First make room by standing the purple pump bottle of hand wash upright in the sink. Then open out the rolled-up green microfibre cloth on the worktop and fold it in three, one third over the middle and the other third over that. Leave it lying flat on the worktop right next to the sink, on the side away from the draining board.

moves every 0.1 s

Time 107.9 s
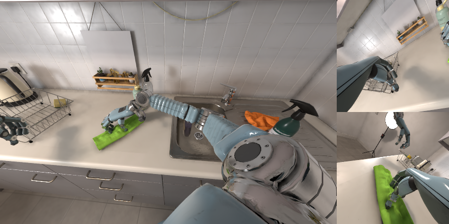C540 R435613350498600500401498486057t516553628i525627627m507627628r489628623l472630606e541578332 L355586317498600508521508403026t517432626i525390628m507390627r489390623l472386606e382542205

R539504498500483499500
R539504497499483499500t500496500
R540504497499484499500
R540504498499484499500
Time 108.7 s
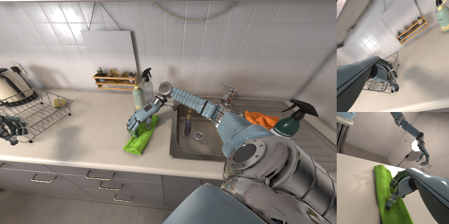C540 R468613348498600500420498440058t516552628i525627627m507627628r489628623l472630606e556574331 L355586317498600508521508403026t517432626i525390628m507390627r489390623l472386606e382542205

R539504498499484499500
R537504498499485499500t501495499
R530503498500488499500t501495500
R521504498500492499500t501494500
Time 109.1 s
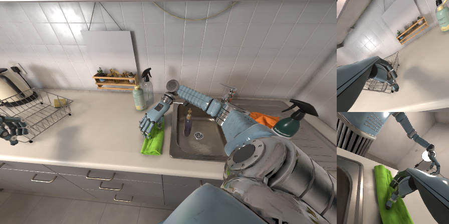C540 R482613347498600499433498426058t516552628i525627627m507627628r489628623l472630606e560572331 L355586317498600508521508403026t517432626i525390628m507390627r489390623l472386606e382542205

R512504499499496499500
hold
hold
Rt500501500i500498500r500494500l500494500
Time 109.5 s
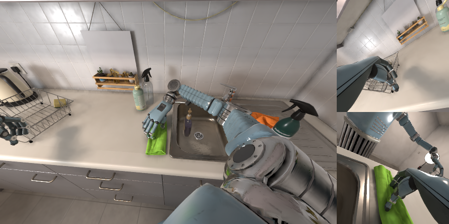C540 R485613347498600499437498422062t516548628i525627627m507627628r489628623l472630606e561571331 L355586317498600508521508403026t517432626i525390628m507390627r489390623l472386606e382542205

R500499500500500500500t500504500i500497500m500499499
R501492500
R502486498499499500500t500504500i500498500m500498499r500498500
R503484491499494500500i500498500m500498500r500497500l500498500
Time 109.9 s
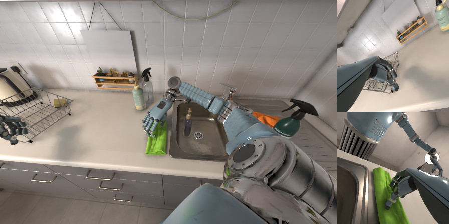C540 R486609346499600499439498421056t516552628i525624627m507625627r489622622l472624606e561570331 L355586317498600508521508403026t517432626i525390628m507390627r489390623l472386606e382542204

R506485483500490500500t500499500i500503500m500502500r500506500l500506500
R509490475500486500500m500502501 L500500500
R508495476499486500500
R504499488
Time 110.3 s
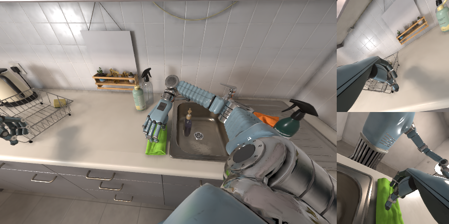C540 R489605337499600499453498412059t516551628i525627627m507627627r489627623l472630607e562569332 L355586317498600508521508403026t517432626i525390628m507390627r489390623l472386606e382542205

hold
hold
R502499495500497500500
R503499489500494500500
